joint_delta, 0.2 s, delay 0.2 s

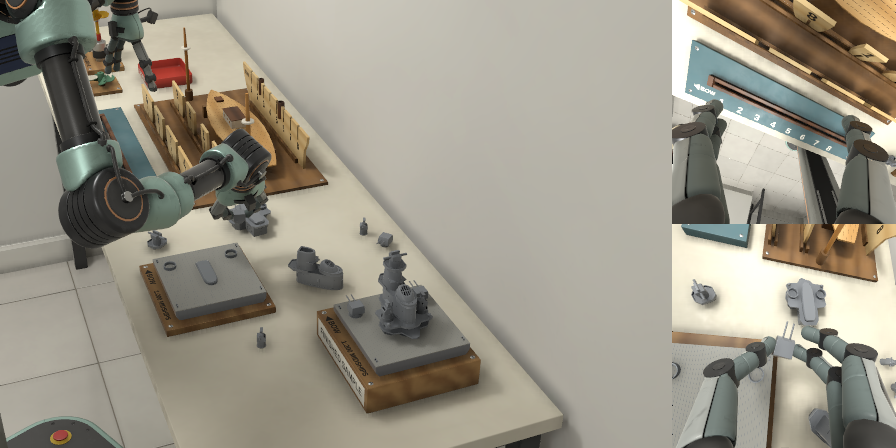R joints -24 38 113 63 -58 18, 387 -257 105, 35 51 -79, 93 -30 22, 21, tips 0 -17 146, 12 27 147, -12 15 148. L joints 24 3 91 3 -115 90, 529 257 181, 0 0 -100, 0 -100 0, 126, tips 0 75 145, 12 -74 147, -12 -74 147. Torso joints 837. Base. Camera -644 -1495 1041, 62 59 -52, 69 -72 1

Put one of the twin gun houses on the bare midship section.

R320615594557626460485t500512496i500500500m500484493 L501500499499501500500 B500500500
